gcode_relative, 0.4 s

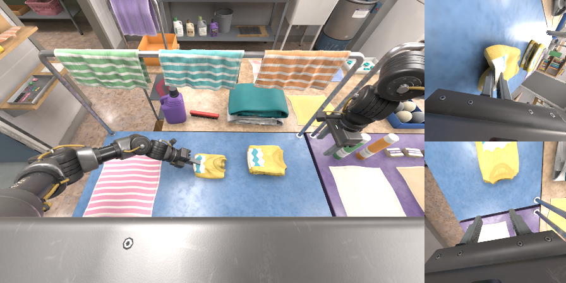R 420 -412 1122, 0 0 -100, 100 -1 0, 60. L 445 73 903, 0 -77 -64, 0 -64 77, 8. Base. Head 0 58. Camera 119 0 1626, 53 0 -85, 0 -100 0

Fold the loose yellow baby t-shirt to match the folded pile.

T2 G91 G1 X0.1 Y-5.9 Z48.1 A0.0 B0.0 C0.0 S6.9
